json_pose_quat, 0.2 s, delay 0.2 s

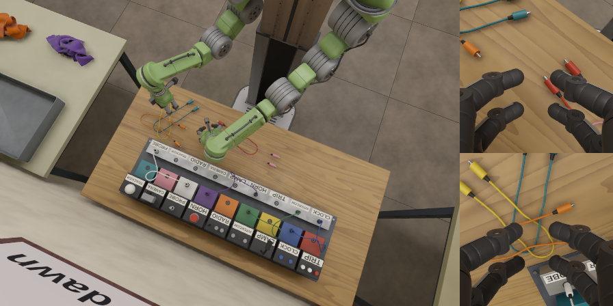R 419 -356 164, 0 1 -100, 34 94 1, 23, tips 18 -20 147, 18 20 147, -18 20 146, -18 -20 147. L 434 -152 113, -45 -37 -81, -64 77 0, 24, tips 18 20 146, 18 -20 146, -18 -20 147, -18 20 146. Base. Camera 754 89 1237, -23 -10 -97, -40 92 0
{"right": {"position": [0.419, -0.356, 0.164], "rotation": [0.000, -0.173, -0.985, -0.003], "gripper": 0.023, "thumb": [0.018, -0.020, 0.147], "index": [0.018, 0.020, 0.147], "middle": [-0.018, 0.020, 0.146], "ring": [-0.018, -0.020, 0.147]}, "left": {"position": [0.434, -0.152, 0.113], "rotation": [0.289, 0.321, -0.896, 0.105], "gripper": 0.024, "thumb": [0.018, 0.020, 0.146], "index": [0.018, -0.020, 0.146], "middle": [-0.018, -0.020, 0.147], "ring": [-0.018, 0.020, 0.146]}, "base": [0.000, 0.000, 0.000]}

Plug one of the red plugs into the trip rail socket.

{"left": {"position": [0.417, -0.142, 0.098], "rotation": [0.348, 0.421, -0.818, 0.180], "gripper": 0.023, "middle": [-0.018, -0.020, 0.146]}}
